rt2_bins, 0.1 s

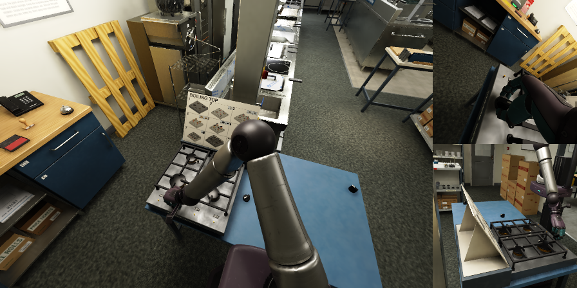R 234 477 98, 0 0 -100, 16 99 0, 28, tips 16 24 124, 23 66 126, 6 68 125, -10 43 56, -22 41 51. Base. Camera 15 184 885, 62 23 -75, 35 -94 0

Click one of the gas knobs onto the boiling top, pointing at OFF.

0 128 128 127 128 128 128 220 128 128 128 128 128 128 128 128 128 128 128 128 128 128 128 128 128 128
